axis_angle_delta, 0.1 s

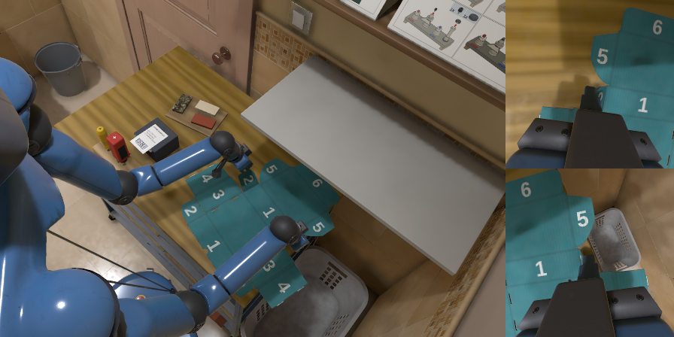R 637 -104 76, 43 6 -90, 8 -100 -3, 0. L 622 209 77, 44 1 -90, 8 -100 3, 0. Base. Camera 212 -401 1241, 31 43 -85, 87 -49 7

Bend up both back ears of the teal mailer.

right position: -0.1 2.9 0.4; rotation: 1.00 0.08 0.00 6.2; gripper: 0.1
left position: 0.3 -3.0 0.3; rotation: -1.00 -0.09 0.01 6.2; gripper: 0.1
base: 0.0 0.0 0.0
